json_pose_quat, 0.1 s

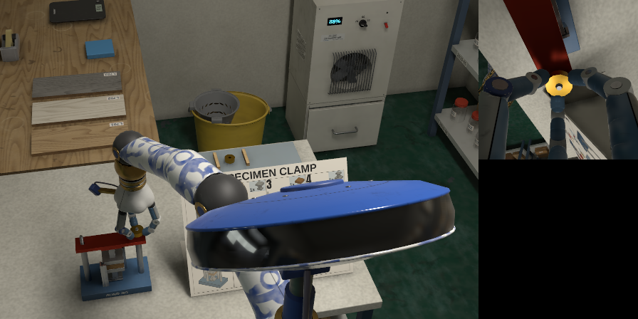R 608 47 177, 3 1 -100, 30 -96 0, 25, tips 0 -20 147, 18 11 146, -18 10 146. Base. Camera -457 548 1362, 61 -46 -64, -59 -81 2
{"arm": {"position": [0.608, 0.047, 0.177], "rotation": [0.001, -0.989, -0.150, -0.015], "gripper": 0.025, "thumb": [0.000, -0.020, 0.147], "index": [0.018, 0.011, 0.146], "middle": [-0.018, 0.010, 0.146]}, "base": [0.000, 0.000, 0.000]}

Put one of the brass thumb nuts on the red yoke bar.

{"arm": {"position": [0.610, 0.048, 0.178], "rotation": [0.001, -0.994, 0.106, -0.017], "gripper": 0.010, "thumb": [0.001, -0.011, 0.143], "index": [0.006, 0.006, 0.140], "middle": [-0.008, 0.004, 0.141]}}
